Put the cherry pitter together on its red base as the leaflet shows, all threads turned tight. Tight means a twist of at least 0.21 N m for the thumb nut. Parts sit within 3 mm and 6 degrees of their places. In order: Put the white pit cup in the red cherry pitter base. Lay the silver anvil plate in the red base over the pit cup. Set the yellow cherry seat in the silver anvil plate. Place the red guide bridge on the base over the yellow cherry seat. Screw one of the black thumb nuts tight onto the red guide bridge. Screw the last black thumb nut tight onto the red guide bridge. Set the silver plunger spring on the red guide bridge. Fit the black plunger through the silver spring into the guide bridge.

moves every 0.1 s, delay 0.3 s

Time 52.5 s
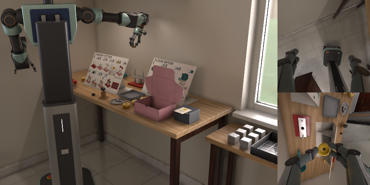C518 R491603872465592482443464426026t500478645i512520646m488521646e487546806 L277644835500600500595500531126t500575645i512426647m488426647e300610763

R512553507506505487500
R511552507506505487500
R510546507505504488500
R508537505504503490500
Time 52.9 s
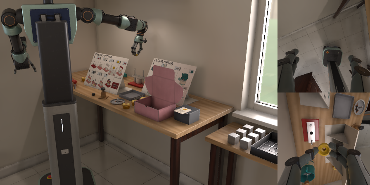C518 R496623875480597490435479427026t500478645i512520646m488521646e486553805 L277644835500600500595500531126t500575645i512426647m488426647e300610763

R506527503503503492500
R504518502503502494500
R502509500
hold
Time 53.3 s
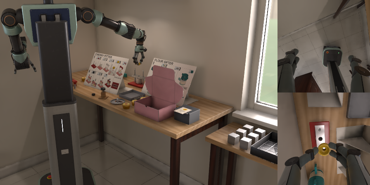C518 R501642878494600497428494430026t500478645i512520646m488521646e481565805 L277644835500600500595500531126t500575645i512426647m488426647e300610763

R499499498500500499500
R499498499
hold
hold
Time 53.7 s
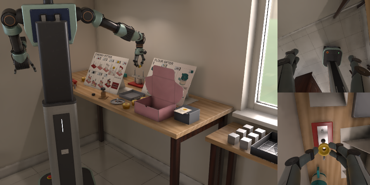C518 R502646879498600499427498431026t500478645i512520646m488521646e480569805 L277644835500600500595500531126t500575645i512426647m488426647e300610763

hold
R499502499
R498505500
R497506500
R498506500
